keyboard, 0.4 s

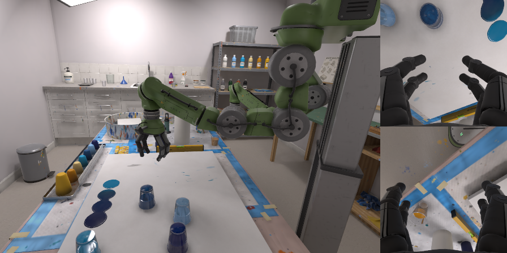R 269 408 1179, 0 100 0, -47 0 -88, 126, tips 18 -74 147, 18 74 147, -18 74 147, -18 -74 147. L -134 359 741, 1 100 -1, -90 1 44, 61, tips 18 39 146, 18 -38 146, -18 -38 146, -18 38 146. Base. Camera 559, 1 31 95, 100 -3 0

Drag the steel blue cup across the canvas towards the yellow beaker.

L> f9 s19 q27 j1
